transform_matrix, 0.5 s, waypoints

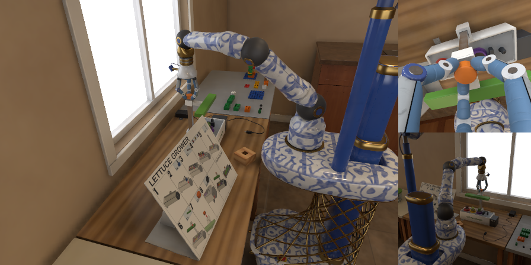R 584 -20 258, 0 -1 -100, -74 -68 0, 22, tips 0 -17 146, 16 8 146, -20 10 146. Base. Camera 168 1067 757, 28 -81 -52, -95 -30 -4
matrix: 0.678 -0.735 0.004 0.584 -0.735 -0.678 -0.010 -0.020 0.010 0.004 -1.000 0.258; gripper: 0.022; thumb: 0.000 -0.017 0.146; index: 0.016 0.008 0.146; middle: -0.020 0.010 0.146
base: 0.000 0.000 0.000

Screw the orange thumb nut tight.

matrix: -0.136 -0.991 -0.001 0.582 -0.991 0.136 -0.009 -0.021 0.009 0.000 -1.000 0.261; gripper: 0.008; thumb: 0.001 0.003 0.135; index: -0.011 0.001 0.130; middle: 0.007 -0.002 0.130
